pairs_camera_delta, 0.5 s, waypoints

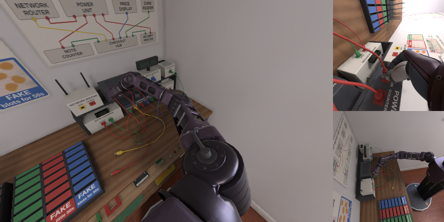R -307 -82 656, -45 13 88, -78 44 -46, 1, tips 13 30 105, 13 49 106, 5 38 53, -8 36 47, -18 35 43. Base. Head -52 45. Camera 623, 0 -71 -71

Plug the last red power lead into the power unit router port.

position x=-4 y=-4 z=+4 rotation rx=+1.4 ry=-0.4 rz=-2.6 grip=-1 thumb thumb_x=+2 thumb_y=+12 thumb_z=-4 index index_x=+2 index_y=-12 index_z=-4 middle middle_x=+0 middle_y=+0 middle_z=+0 ring ring_x=+0 ring_y=+0 ring_z=+0 little little_x=+0 little_y=-1 little_z=+0 | base forward=+0 left=+0 turn_left=+0.0 | head pan=+0.1 tilt=+0.0
